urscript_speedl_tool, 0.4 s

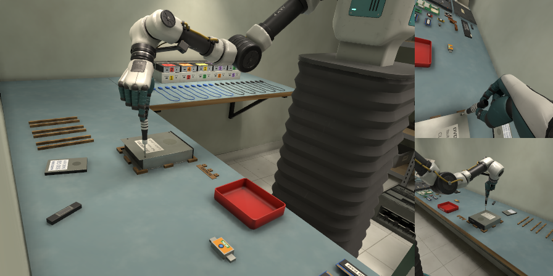R -140 264 724, 4 100 -4, -6 -4 -100, 4, tips 15 33 124, 16 60 125, 7 44 67, -9 40 59, -20 38 54. Base. Camera 1226, 4 40 92, 100 -9 0

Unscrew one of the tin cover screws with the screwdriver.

speedl(in_tool([-0.003, 0.005, -0.006, 0.03, 0.02, -0.81]), a=5)
rq_move(255)
set_thumb([0.000, 0.000, 0.000])
set_index([0.000, 0.000, 0.000])
set_middle([0.000, 0.000, 0.000])
set_ring([0.000, 0.000, 0.000])
set_little([0.000, 0.000, 0.000])
set_base([0.000, 0.000, 0.000])
